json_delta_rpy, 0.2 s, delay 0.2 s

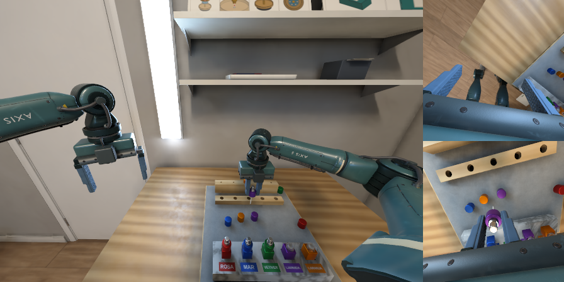R 423 -344 169, 1 -1 -100, -42 -91 0, 27. L 492 62 305, 0 0 -100, 0 -100 0, 110. Base. Camera 114 -38 551, 84 -37 -40, -41 -91 0

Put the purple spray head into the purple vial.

{"right": {"position": {"x": -45.3, "y": -5.0, "z": 0.3}, "grip": 0.19}}
